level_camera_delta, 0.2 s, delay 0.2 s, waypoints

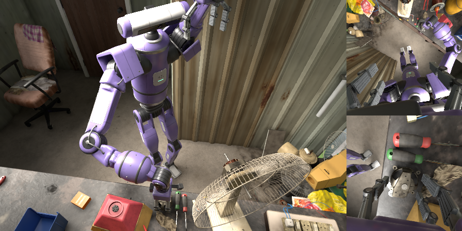R -55 1042 386, 0 100 0, -12 0 -99, 85. L 99 319 683, 0 100 0, -80 0 -60, 128. Camera 1077, -1 73 68, 100 1 0

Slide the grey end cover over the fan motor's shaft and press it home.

R500510500499500500500 L500500500
